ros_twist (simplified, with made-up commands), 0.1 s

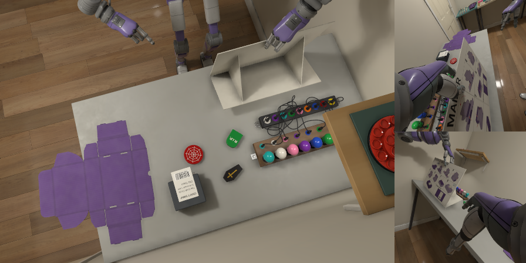R 278 -282 153, 15 42 -90, 76 53 38, 72, tips 15 -13 123, 15 106 123, 6 44 74, -10 40 66. L 478 172 282, -14 3 -99, -52 85 10, 1, tips 21 -52 120, 20 -88 127, 4 -50 125, -12 -68 121. Base. Camera 939 -235 1181, -22 6 -97, 25 97 1

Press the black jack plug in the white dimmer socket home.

right_twist: {linear: {x: 0.000, y: 0.000, z: 0.000}, angular: {x: 0.00, y: 0.00, z: 0.00}}
right_gripper: {position: 0.072}
right_thumb: {thumb_x: 0.000, thumb_y: 0.000, thumb_z: 0.000}
right_index: {index_x: 0.000, index_y: 0.000, index_z: 0.000}
right_middle: {middle_x: 0.000, middle_y: 0.000, middle_z: 0.000}
right_ring: {ring_x: 0.000, ring_y: 0.000, ring_z: 0.000}
left_twist: {linear: {x: -0.003, y: 0.004, z: -0.031}, angular: {x: 0.00, y: 0.00, z: 0.00}}
left_gripper: {position: 0.000}
left_thumb: {thumb_x: 0.000, thumb_y: 0.000, thumb_z: 0.000}
left_index: {index_x: 0.000, index_y: 0.000, index_z: 0.000}
left_middle: {middle_x: 0.000, middle_y: 0.000, middle_z: 0.000}
left_ring: {ring_x: 0.000, ring_y: 0.000, ring_z: 0.000}
cmd_vel: {linear: {x: 0.000, y: 0.000}, angular: {z: 0.00}}
